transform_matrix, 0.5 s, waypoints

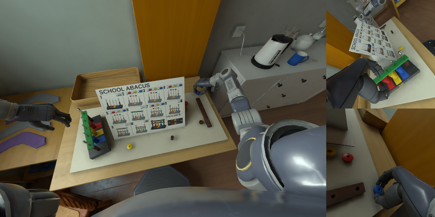R 597 -375 28, 0 0 -100, 72 69 0, 22, tips 15 28 124, 24 65 125, 7 65 125, -10 40 61, -21 39 55. L 399 381 215, 0 0 -100, -20 98 0, 46, tips 15 -16 125, 24 -77 126, 6 -77 125, -10 -42 63, -22 -40 57. Base. Head -11 57. Camera 101 -13 688, 53 -11 -84, -20 -98 0
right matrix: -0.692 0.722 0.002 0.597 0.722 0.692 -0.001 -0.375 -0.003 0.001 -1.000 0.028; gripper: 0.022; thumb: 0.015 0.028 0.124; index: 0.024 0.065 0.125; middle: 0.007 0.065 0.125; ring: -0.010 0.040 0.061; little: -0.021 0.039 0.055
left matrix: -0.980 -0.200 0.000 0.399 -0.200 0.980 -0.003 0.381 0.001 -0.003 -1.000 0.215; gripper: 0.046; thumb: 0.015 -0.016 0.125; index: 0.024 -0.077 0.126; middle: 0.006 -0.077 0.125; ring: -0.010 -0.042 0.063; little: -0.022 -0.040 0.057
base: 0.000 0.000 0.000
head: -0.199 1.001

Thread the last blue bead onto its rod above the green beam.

right matrix: -0.691 0.722 0.004 0.571 0.722 0.691 -0.002 -0.360 -0.004 0.001 -1.000 0.092; gripper: 0.007; thumb: 0.017 0.041 0.120; index: 0.023 0.057 0.123; middle: 0.006 0.059 0.123; ring: -0.010 0.041 0.058; little: -0.021 0.040 0.052
left matrix: -0.996 -0.090 0.001 0.384 -0.090 0.996 -0.001 0.464 0.000 -0.001 -1.000 0.216; ring: -0.010 -0.040 0.065; little: -0.021 -0.039 0.059
head: -0.202 1.001
